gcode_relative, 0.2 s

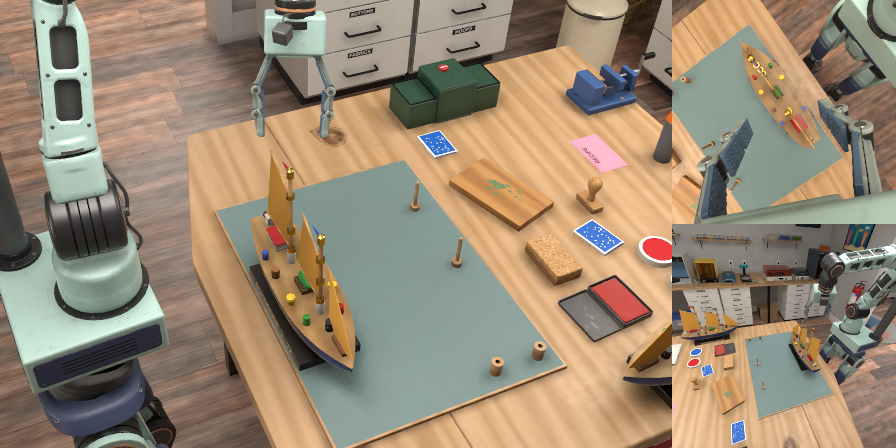R 386 32 399, -17 -28 -94, -91 40 4, 90. Base. Camera -90 -999 1254, 35 64 -69, 89 -46 3

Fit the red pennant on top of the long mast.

M2
